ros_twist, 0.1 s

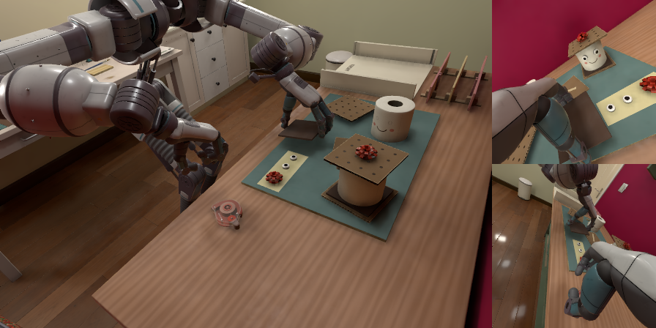R 520 -453 902, 0 0 -100, 57 82 0, 18, tips 24 31 133, 25 85 135, 9 54 93. L 674 -132 867, 3 2 -100, -100 7 -3, 109, tips 22 10 153, 30 -119 155, 6 -120 154. Base. Camera 952 -938 1396, -42 67 -61, 88 47 -9

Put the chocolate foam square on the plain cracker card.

right_twist: {linear: {x: 0.000, y: 0.000, z: 0.000}, angular: {x: 0.00, y: 0.00, z: 0.00}}
right_gripper: {position: 0.018}
right_thumb: {thumb_x: 0.000, thumb_y: 0.000, thumb_z: 0.000}
right_index: {index_x: 0.000, index_y: 0.000, index_z: 0.000}
right_middle: {middle_x: 0.000, middle_y: 0.000, middle_z: 0.000}
left_twist: {linear: {x: 0.225, y: 0.005, z: 0.013}, angular: {x: 0.06, y: 0.08, z: 0.29}}
left_gripper: {position: 0.094}
left_thumb: {thumb_x: 0.000, thumb_y: 0.000, thumb_z: 0.000}
left_index: {index_x: 0.000, index_y: -0.010, index_z: -0.002}
left_middle: {middle_x: 0.000, middle_y: 0.000, middle_z: 0.000}
cmd_vel: {linear: {x: 0.000, y: 0.000}, angular: {z: 0.00}}
